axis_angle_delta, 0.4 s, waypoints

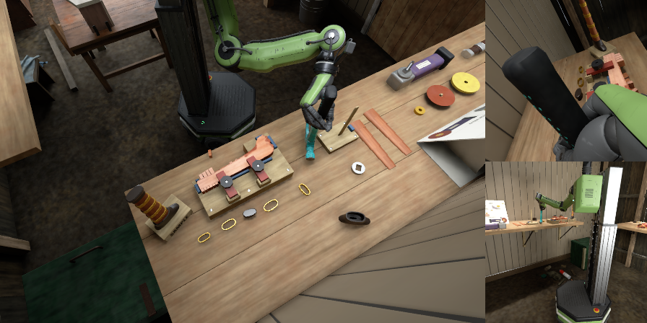R 433 -693 1019, 47 -70 -54, -88 -42 -23, 0, tips 15 43 122, 21 50 125, 7 45 124, -12 52 120. Base. Camera 225 -1097 1623, -3 43 -90, 100 5 -1

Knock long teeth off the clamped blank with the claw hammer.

position: -0.3 -0.1 0.2; rotation: 0.52 -0.04 -0.85 1.2; thumb: 0.4 2.7 -1.5; index: -0.2 -2.2 -1.1; middle: -0.2 -0.8 -0.5; ring: 0.0 -0.1 -0.1
